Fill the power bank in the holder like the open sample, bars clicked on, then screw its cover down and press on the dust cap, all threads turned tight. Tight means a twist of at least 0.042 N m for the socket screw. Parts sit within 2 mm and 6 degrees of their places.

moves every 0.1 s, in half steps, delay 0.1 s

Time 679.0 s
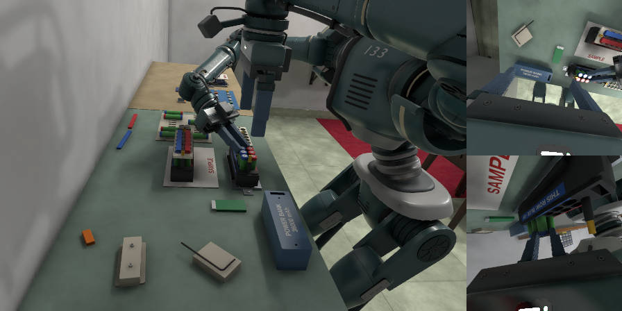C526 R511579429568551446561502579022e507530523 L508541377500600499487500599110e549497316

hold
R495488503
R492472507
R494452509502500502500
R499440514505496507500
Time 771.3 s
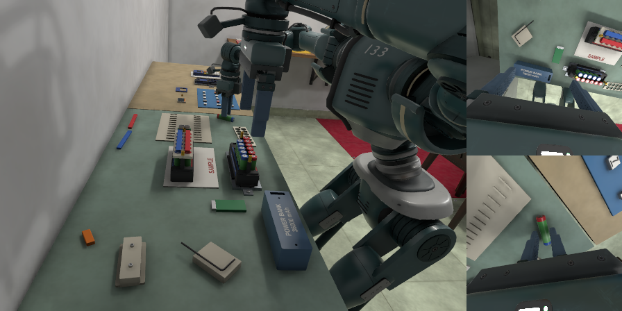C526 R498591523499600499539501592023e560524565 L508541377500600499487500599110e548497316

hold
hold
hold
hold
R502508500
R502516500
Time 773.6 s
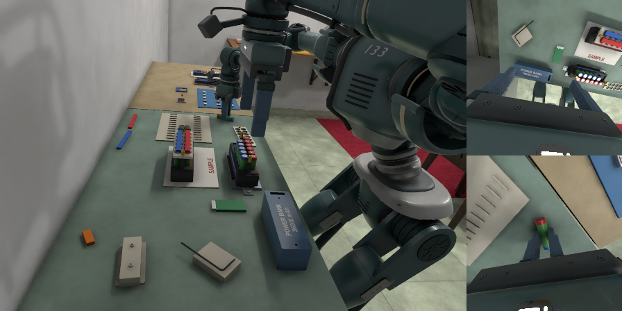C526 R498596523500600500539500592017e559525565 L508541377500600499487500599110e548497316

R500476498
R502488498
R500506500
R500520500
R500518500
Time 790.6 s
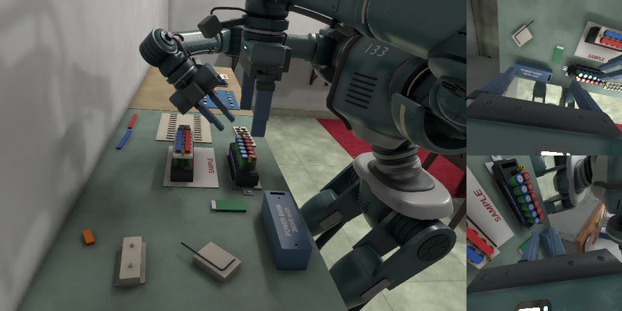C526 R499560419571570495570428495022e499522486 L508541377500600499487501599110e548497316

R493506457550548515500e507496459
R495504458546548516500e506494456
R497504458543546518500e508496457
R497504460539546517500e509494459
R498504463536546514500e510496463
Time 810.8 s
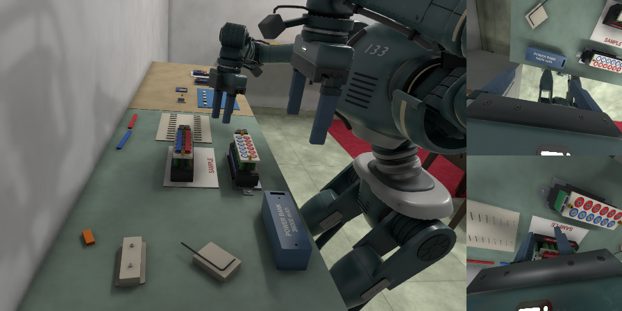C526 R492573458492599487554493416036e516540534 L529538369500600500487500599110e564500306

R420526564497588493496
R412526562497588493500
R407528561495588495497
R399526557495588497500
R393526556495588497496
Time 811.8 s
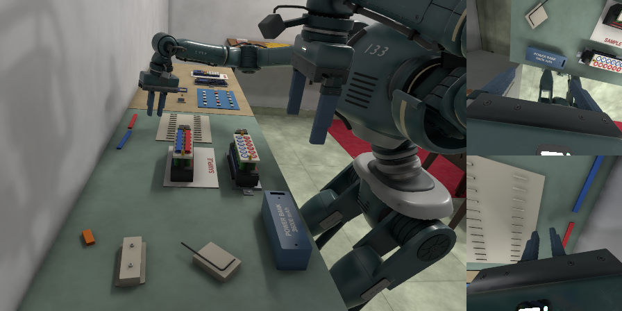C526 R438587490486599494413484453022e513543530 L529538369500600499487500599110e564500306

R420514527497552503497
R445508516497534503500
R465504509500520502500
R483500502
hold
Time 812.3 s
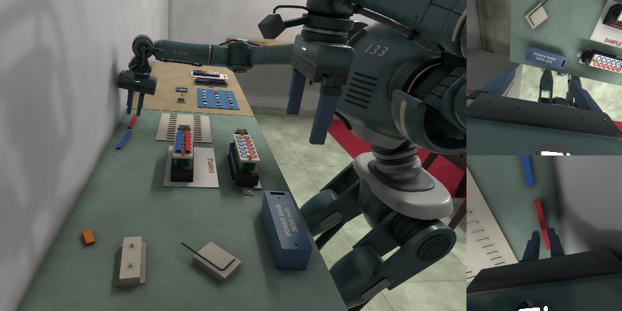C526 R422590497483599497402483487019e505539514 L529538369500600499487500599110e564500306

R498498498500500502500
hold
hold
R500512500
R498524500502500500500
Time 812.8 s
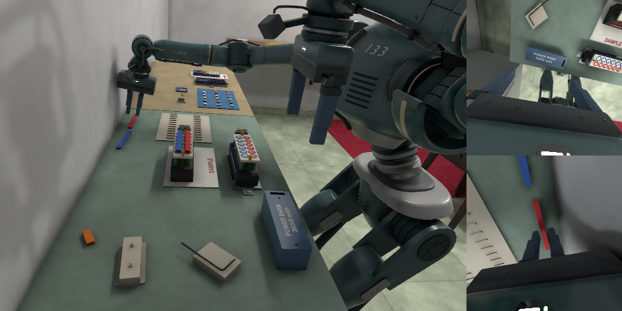C526 R421590496483598497402482488019e505539514 L529538369500600500487500599110e564500306

R498530498
R500526498
R500516500
hold
R500500500
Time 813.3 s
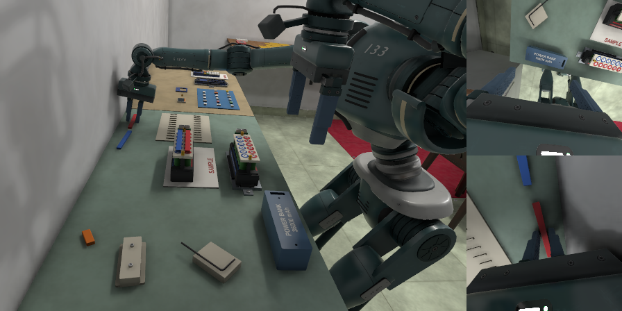C526 R421596496483598497402482488019e505541512 L529538369500600500487500599110e564500306

R500500500500500500481
hold
R500500500
hold
hold
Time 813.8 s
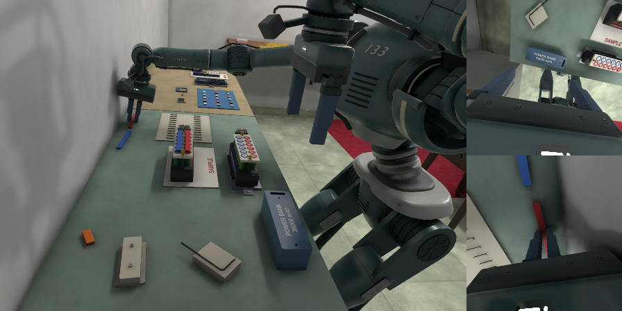C526 R421596496482598497402482488011e505541512 L529538369500600500487500599110e564500306

hold
R500488500
R500472500
R505450497500496500500
R512436490500488500500
R527436479500472500500
R544444467500456500500
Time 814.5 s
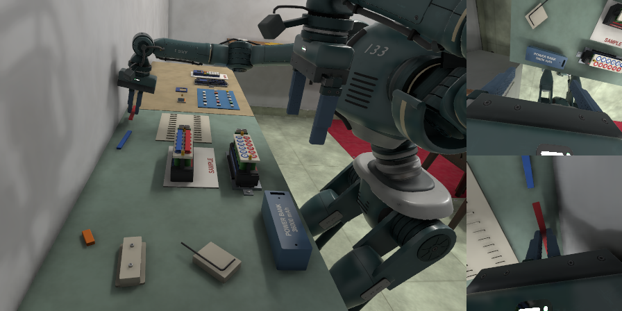C526 R422586495482598497403482484011e505538515 L529538369500600500487500599110e564500306

R566464453500438498500
R580480444498424498500
R586488437498416498500
R588490436498414498500
R590490436500414498500
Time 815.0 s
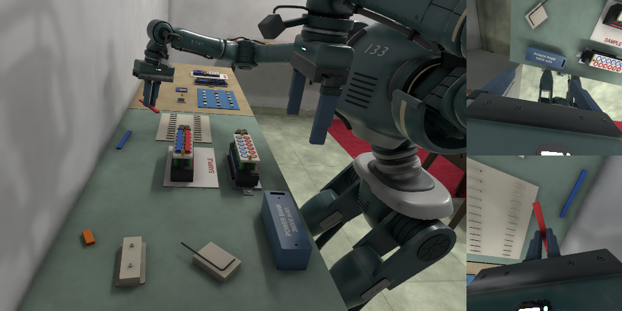C526 R440577482487598488429482431011e511539527 L529538369500600500487500599110e564500306

R590488438500414500500
R590488438498414498500
R590488436498414498500
R590488436500414498500
R590488438500412500500
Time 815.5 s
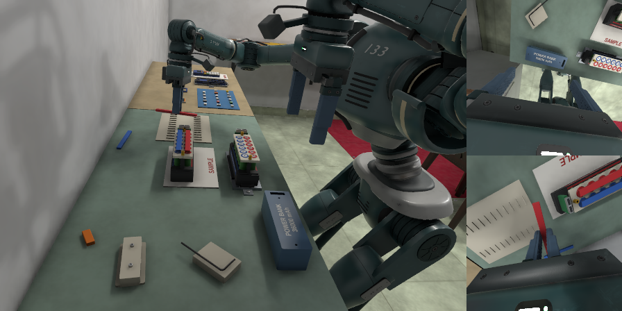C526 R465574466499599483500483401011e513540530 L529538369500600500487500599110e564500306

R590488438498412500500e486492480
R589488440498414498500e481478475
R587486441500416498500e477466472
R587486441500416500500e475468464
R587488441500416500500e473464455
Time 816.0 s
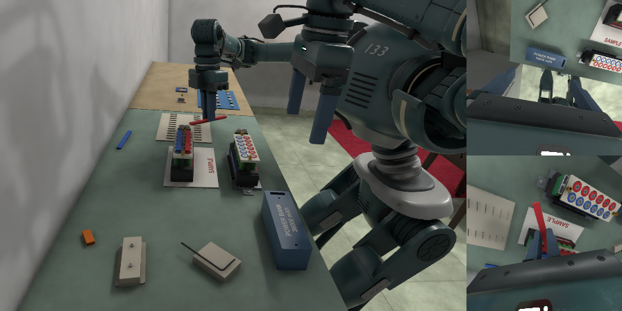C526 R489570449511599488573484433011e509536524 L528538369500600500487500599110e564500306

R584488445500418498500e473472445
R576488451500426498500e476470441
R565492457498436500500e481466447
R546504469498454500500
R529514480498472498500
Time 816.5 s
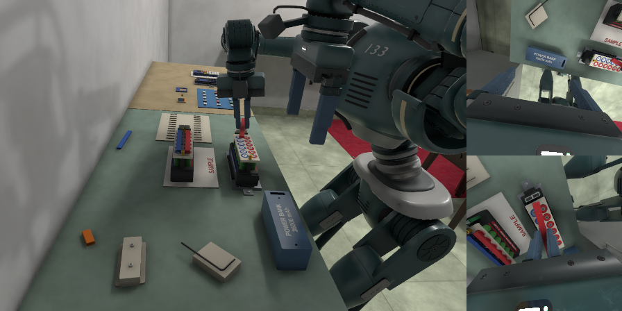C526 R511567436515599499599485499011e502527510 L529538369500600500487500599110e564500306

R514524491500486498500
R503526497
R500516500
hold
R500500500500500502500
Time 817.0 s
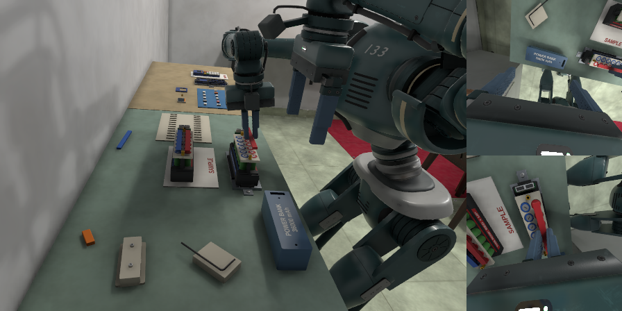C526 R515572433516599502598484512011e501530507 L528538369500600500487500599110e564500306

hold
hold
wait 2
R500502500
R500506500
R500510500500500502500
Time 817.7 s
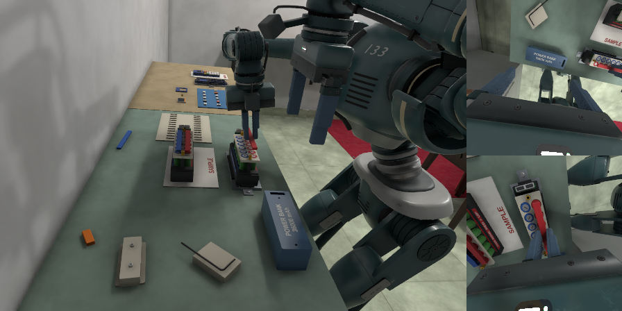C526 R515573433515599501598485512011e501530507 L529538369500600500487500599110e564500306

R500510502
R500510502500500502500
R500512500
R500512500
R500512500
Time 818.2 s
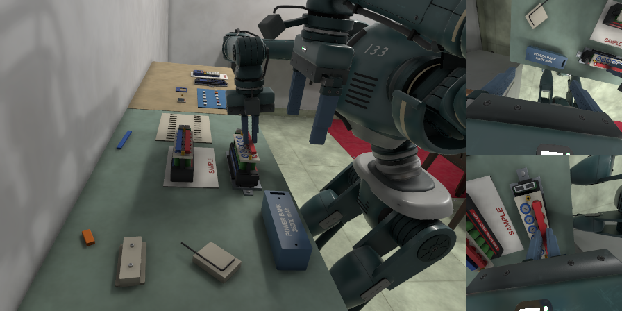C526 R515576433514599501598486512011e501531507 L529538369500600500487500599110e564500306

R500512500
R500514500500500500500
R500514500
R500518500
hold
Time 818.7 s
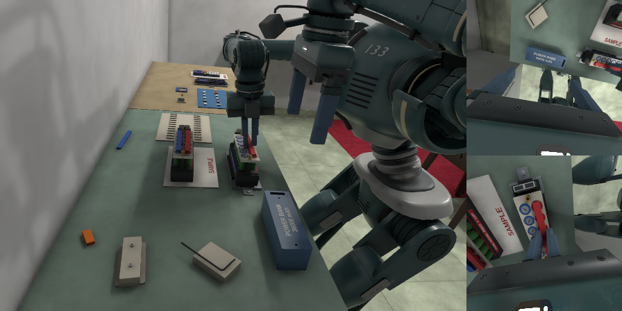C526 R515577433513599501598487512011e502532507 L529538369500600500487500599110e564500306

R500518500
R500514500
R500510500
R500506500
R500500500
R500498500500500498510
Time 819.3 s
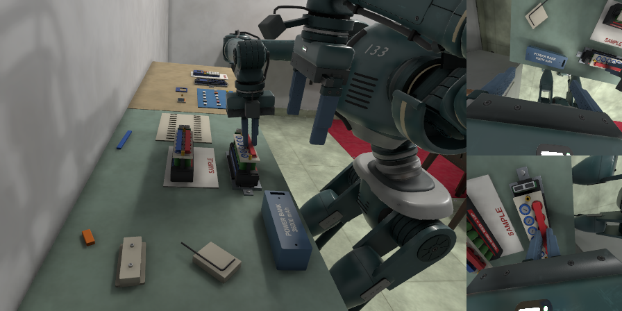C526 R515577433513599501598487512011e502532507 L529538369500600500487500599110e564500306

R500498500500500498507
hold
hold
hold
hold
R500488500
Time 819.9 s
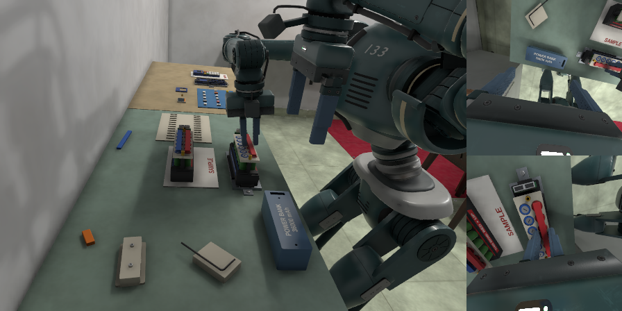C526 R515577433514599501598486512018e501532507 L529538369500600500487500599110e564500306

R498476502
R487464505500500502500
R471460510499500504500
R443476516501502506500
R419494525500502508500
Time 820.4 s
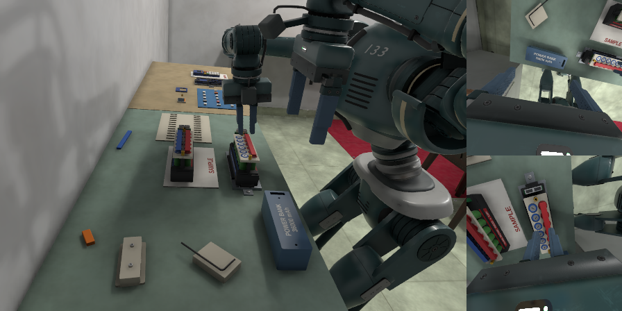C526 R510569434512599501599488512018e501528508 L529538369500600500487500599110e564500306

R398506533500502510500
R385508536499504512500
R381510537499504514500
R381510537499502514500
R381510537499502514500
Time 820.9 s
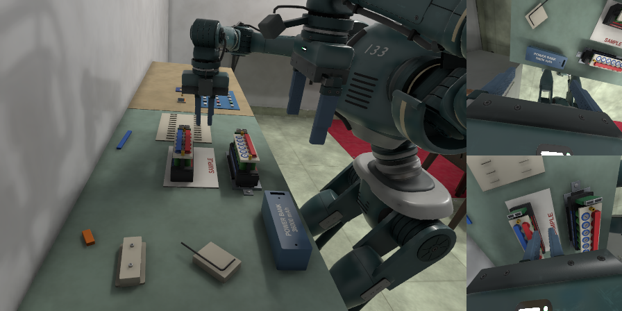C526 R481571443502600500600498509018e503527514 L529538369500600500487500599110e564500306

R379510537498504516500
R379510537498504516500
R381510537499502514500
R382512535499502514500
R384514534499504514500
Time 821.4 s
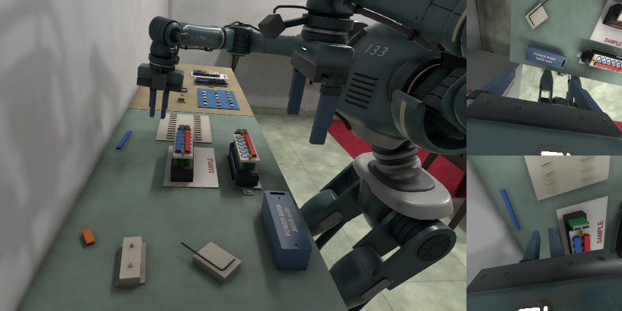C526 R449573454489599499599511507018e503526513 L529538369500600500487500599110e564500306

R399528529499502512500
R419542523499502512500
R448556515
R470560506501500506500
R485552501
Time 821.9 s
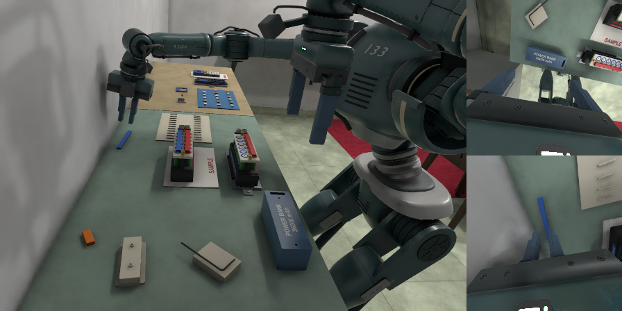C526 R427583461481598498598519504018e500529503 L528538369500600500487500599110e564500306

R496534499500500502500
R500518500
hold
hold
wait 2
R500512498
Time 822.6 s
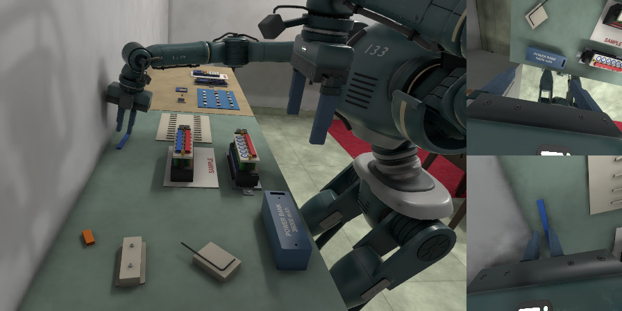C526 R426590461480598498598520504018e501533502 L529538369500600500487500599110e564500306

R500524498
R500530498
R500526500
R500516500
hold
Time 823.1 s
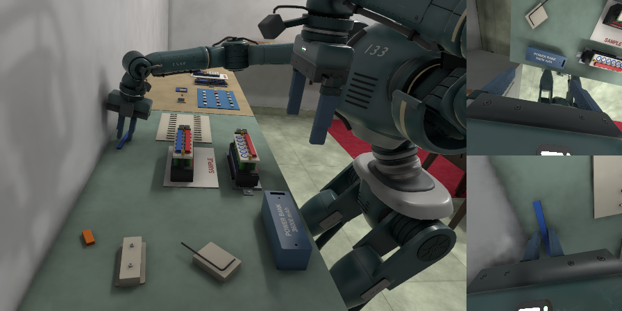C526 R426596460480598498598520504018e501536501 L529538369500600500487500599110e564500306

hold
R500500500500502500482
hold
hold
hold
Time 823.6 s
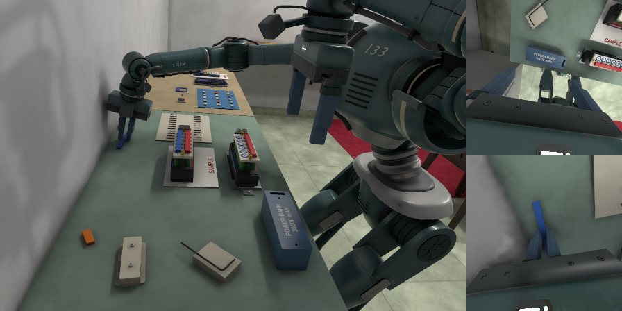C526 R426596460480598499598520503011e501536501 L529538369500600500487500599110e564500306

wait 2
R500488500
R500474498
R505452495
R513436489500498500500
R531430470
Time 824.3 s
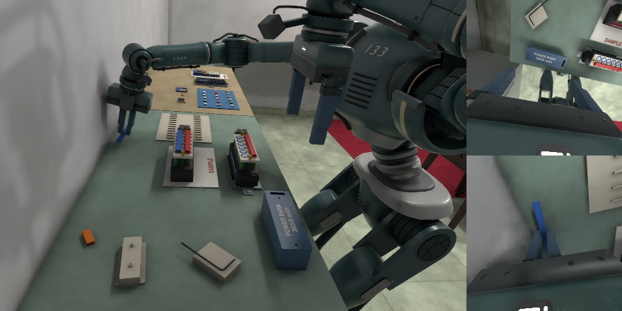C526 R427588460479598499598521504012e501533502 L528538369500600500487500599110e564500306

R552434452500498500500
R573450440500496500500
R590468438500496500500
R601478441500496498500
R607482452500496498500
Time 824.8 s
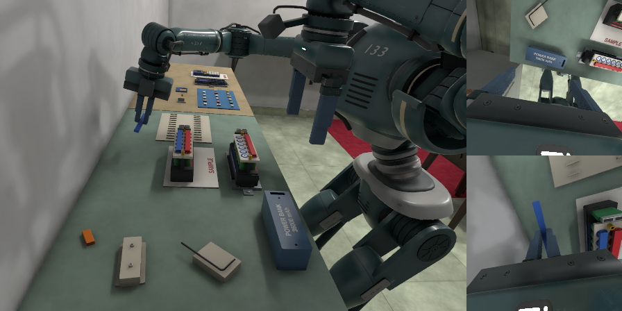C526 R445575446479598498597521507011e501527507 L529538369500600500487500599110e564500306

R613482460
R616484466500498498500
R617486473500496498500
R618486475
R619486479500498498500e498488498
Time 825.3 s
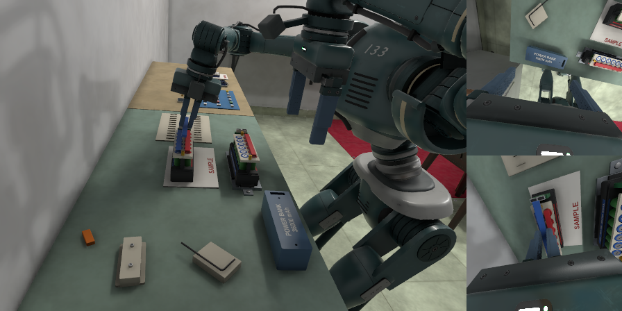C526 R476570436479598498597521510011e502526511 L529538369500600500487500599110e564500306

R618486483500498498500
R610488485500498498500
R597492487
R574504490
R548516494500498500500
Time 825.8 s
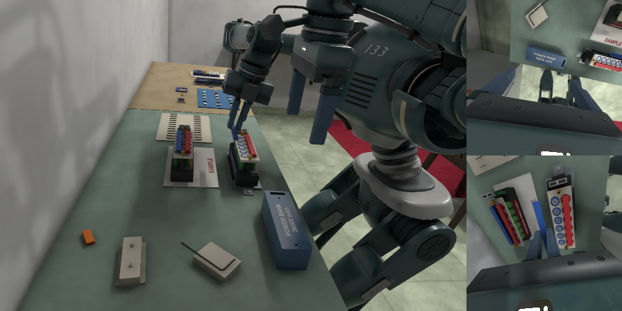C526 R505567432479598498597521512011e501524508 L529538369500600500487500599110e564500306

R523524497
R509524498
R500516498
R500506500
hold
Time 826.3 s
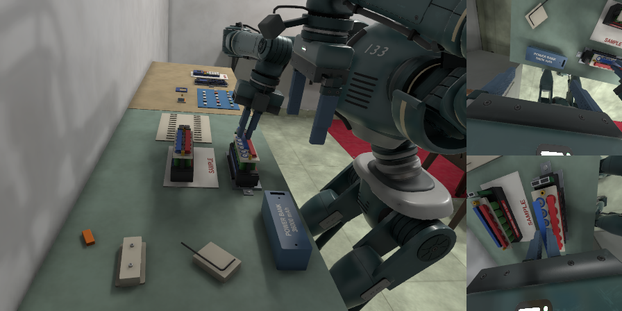C526 R510572432479598497597521512011e501526506 L529538369500600500487500599110e564500306

R500500500
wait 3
R500502500500500498500
R498506500499500496500
R498510500499500494500
R498510502501500494500
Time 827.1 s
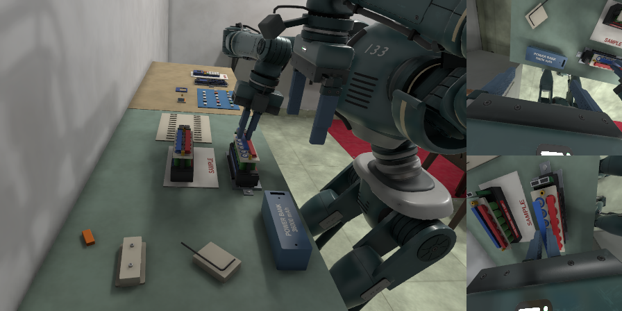C526 R510573432481598497597519512011e501527506 L529538369500600500487500599110e564500306

R500510502501500494500
R500510500
hold
R498502500
R500502500500500500510
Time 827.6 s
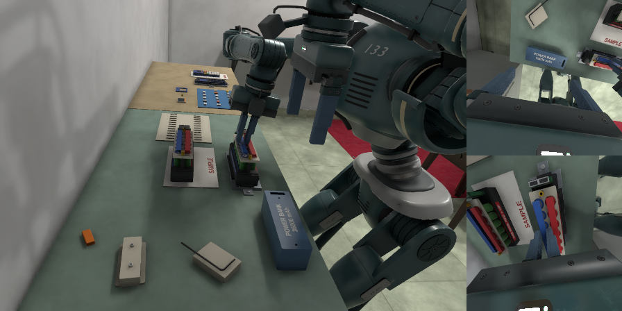C526 R510575432485599498598515513011e501529506 L529538369500600500487500599110e564500306

R500500500500500500507
R500500500
hold
hold
hold
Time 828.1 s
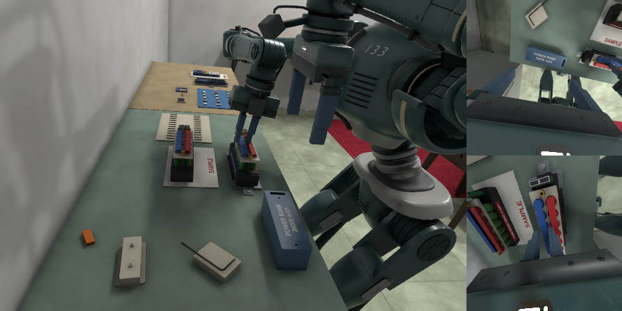C526 R509575432485599498598516513018e501529506 L529538369500600500487500599110e564500306

hold
R500498500
R500496500
R500496500500500500482
hold
R500498500
hold
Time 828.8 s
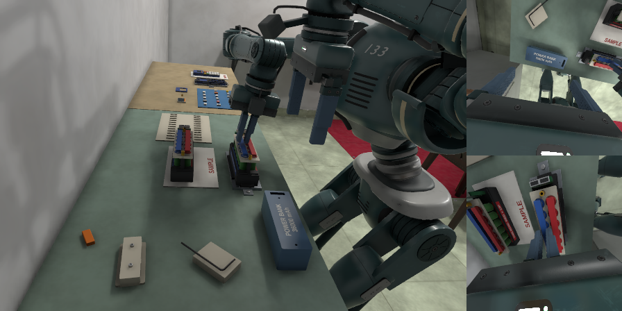C526 R510575432485599498598515513005e501528506 L529538369500600500487500599110e564500306

R500500500501500496500
R500502500501500488500
R500504500502500482500
R500506502502500480500
R500508502502500484500
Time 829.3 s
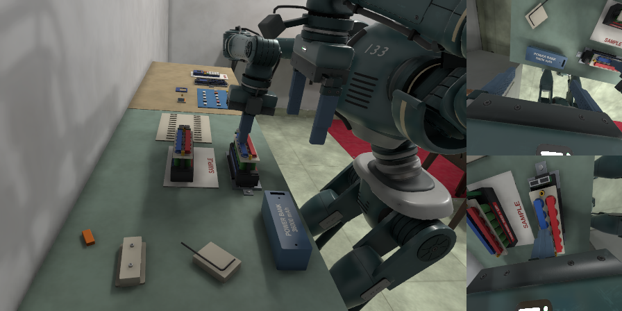C526 R509575432492600499599508513000e501529507 L529538369500600500487500599110e564500306

R500508500
R500510500500500498500
R500514500
R500518500
R500520500
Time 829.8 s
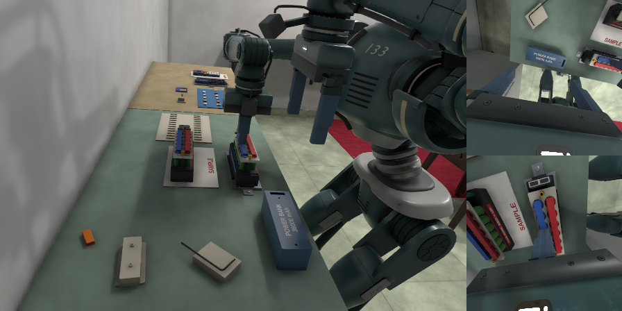C526 R509576432500600499599500513000e501531507 L529538369500600500487500599110e564500306

R500522500
hold
R500518500
R500514500
R500510500
R500506500
R500504500
hold
